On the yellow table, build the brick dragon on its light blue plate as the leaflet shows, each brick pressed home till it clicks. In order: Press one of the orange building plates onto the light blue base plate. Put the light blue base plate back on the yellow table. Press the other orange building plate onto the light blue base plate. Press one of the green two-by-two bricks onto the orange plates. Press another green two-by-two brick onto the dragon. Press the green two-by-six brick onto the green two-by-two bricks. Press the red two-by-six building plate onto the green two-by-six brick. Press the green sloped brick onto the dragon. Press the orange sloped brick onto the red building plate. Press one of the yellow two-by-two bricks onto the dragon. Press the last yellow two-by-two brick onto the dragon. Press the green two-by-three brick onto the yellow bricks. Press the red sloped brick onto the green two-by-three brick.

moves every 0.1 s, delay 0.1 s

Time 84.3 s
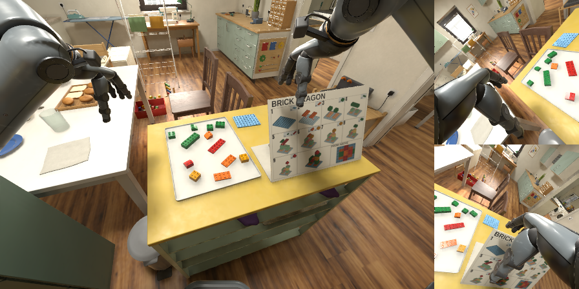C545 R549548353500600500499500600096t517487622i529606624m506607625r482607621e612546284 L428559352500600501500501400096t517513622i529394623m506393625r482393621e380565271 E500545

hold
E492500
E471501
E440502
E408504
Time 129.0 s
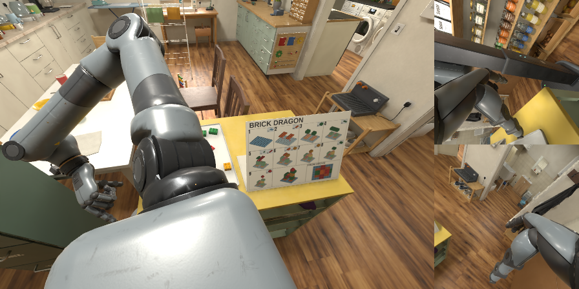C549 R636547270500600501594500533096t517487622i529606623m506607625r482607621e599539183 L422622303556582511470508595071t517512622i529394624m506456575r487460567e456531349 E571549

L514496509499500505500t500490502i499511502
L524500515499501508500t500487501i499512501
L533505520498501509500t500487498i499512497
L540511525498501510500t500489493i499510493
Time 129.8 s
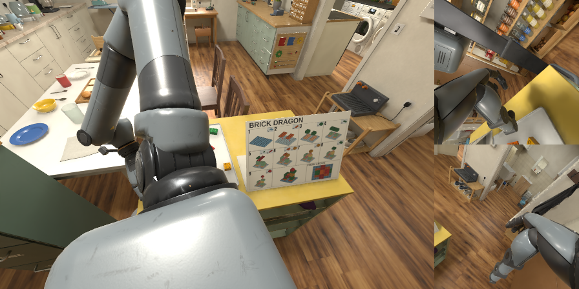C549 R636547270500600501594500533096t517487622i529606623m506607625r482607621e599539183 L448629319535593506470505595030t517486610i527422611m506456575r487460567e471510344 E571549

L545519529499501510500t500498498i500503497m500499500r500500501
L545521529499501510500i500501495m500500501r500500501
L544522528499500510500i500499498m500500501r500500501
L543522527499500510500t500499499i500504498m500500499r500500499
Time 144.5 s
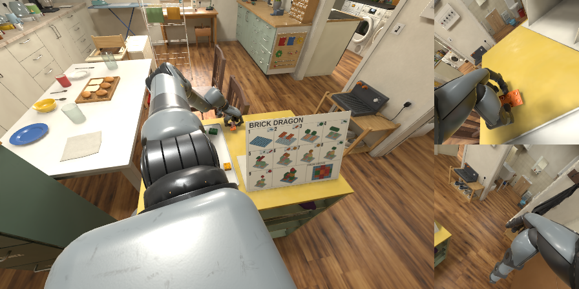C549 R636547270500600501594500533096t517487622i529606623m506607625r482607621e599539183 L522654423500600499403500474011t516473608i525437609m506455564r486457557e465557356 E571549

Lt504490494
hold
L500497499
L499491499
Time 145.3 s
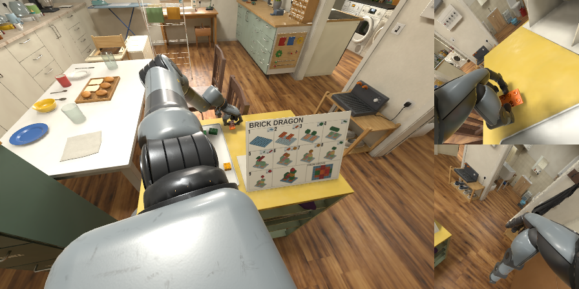C549 R636547270500600501594500533096t517487622i529606623m506607625r482607621e599539182 L520651422500600500404501473011t517473608i525437609m506455564r486457557e462550355 E571549

L465497460499508500500
L466500455499508500500e525457497
L469502454499507501500e526464496
L472500454500507501500
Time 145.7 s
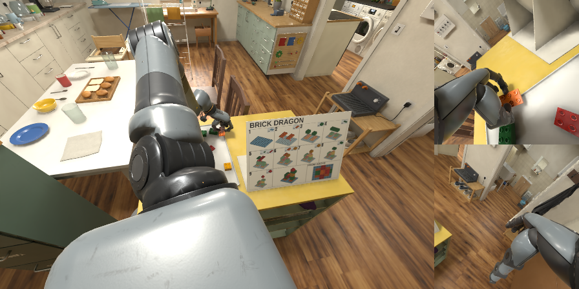C549 R636547270500600501594500533096t517487622i529606623m506607625r482607621e599539183 L505649405501600500401501485011t517473608i525437609m506455564r486457557e466531353 E571549

L474502451500508500500
L478504449500508500500
L482505449499508500500
L487507450499508500500
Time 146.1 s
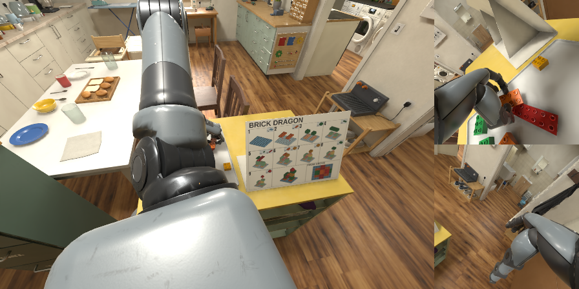C549 R636547270500600501594500533096t517487622i529606623m506607625r482607621e599539183 L494650384500600501400500495011t517473608i525437609m506455564r486457557e473522351 E571549

L492509454499508501500
L496513463499507501500
L498515474499507500500
L498516487499505500500
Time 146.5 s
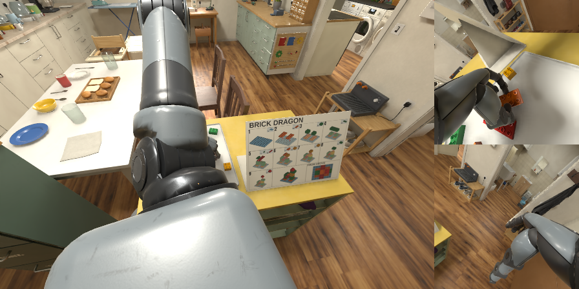C549 R636547270500600501594500533096t517487622i529606623m506607625r482607621e599539183 L490654365500600501400500506011t517473608i525437609m506455564r486457557e473521351 E571549

L499513497500503500500
L500507501
hold
hold
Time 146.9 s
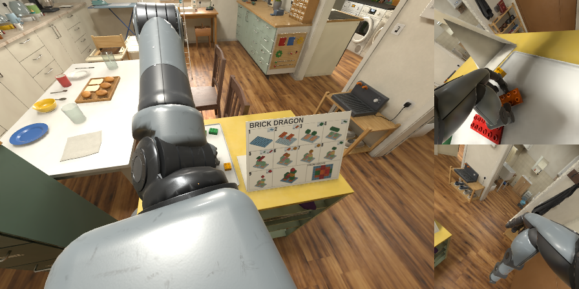C549 R636547270500600501594500533096t517487622i529606623m506607625r482607621e599539183 L490659362500600500401500512011t518472607i526435610m506455564r486457557e470525351 E571549

hold
Lt501494498i499506498
Lt500498499i500502499
Lt500501500i500499500
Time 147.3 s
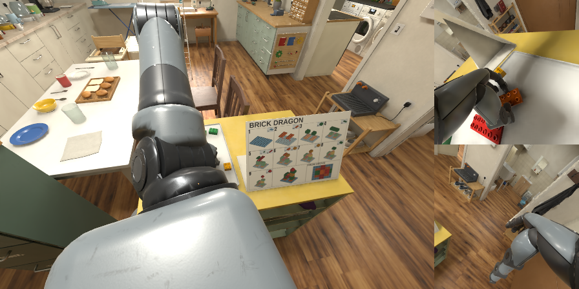C549 R636547270500600501594500533096t517487622i529606623m506607625r482607621e599539183 L489659362500600500401500512011t518472607i526435610m506455564r486457557e469525352 E571549

Lt500502500
Lt500503501i500499500
Lt500504501i500498500
Lt500508502i501492499m500501503r500501502
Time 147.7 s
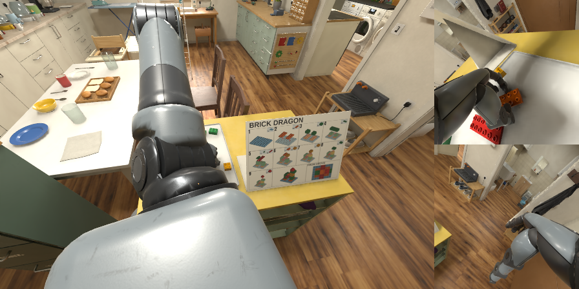C549 R636547270500600501594500533096t517487622i529606623m506607625r482607621e599539183 L490659362500600500401500512013t518474607i526434610m506455564r486457557e469525352 E571549

Lt500510501i501491499m500501506r500501505
Lt500511501i501494499m500502507r500501505
Lt500505500m500500507r500501506
L500499500t500500499m500500505r500501505
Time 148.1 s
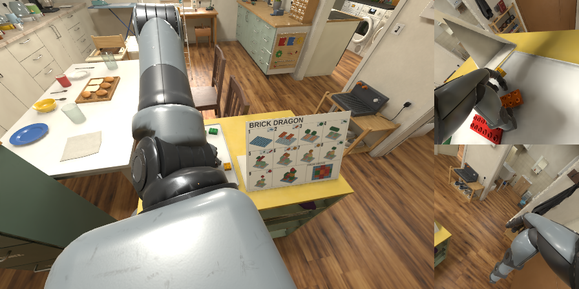C549 R636547270500600501594500533096t517487622i529606623m506607625r482607621e599539183 L490659362500600500401500511027t517484608i527425609m506456569r487458561e469525352 E571549

L500496500t500497500r500501504
L500493499m500500502
L500488499
L500486500
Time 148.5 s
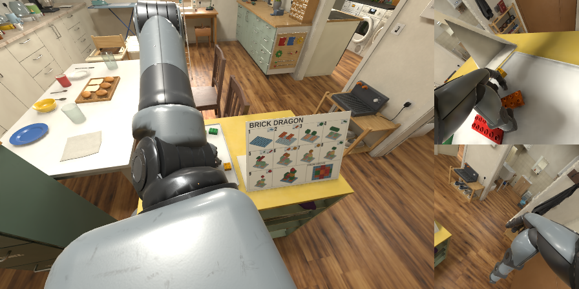C549 R636547270500600501594500533096t517487622i529606623m506607625r482607621e599539183 L489658362500600500401500511026t517483608i527425609m506457574r487460566e470524351 E571549

L500486501
L500489500
hold
hold
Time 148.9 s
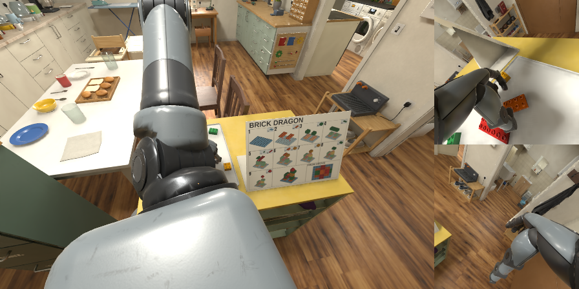C549 R636547270500600501594500533096t517487622i529606623m506607625r482607621e599539183 L489652362500600500401500512026t517483608i527425609m506457575r487460566e474519350 E571549

L500500500
hold
L500498499
L498491499500501500500
L493485499500505500500
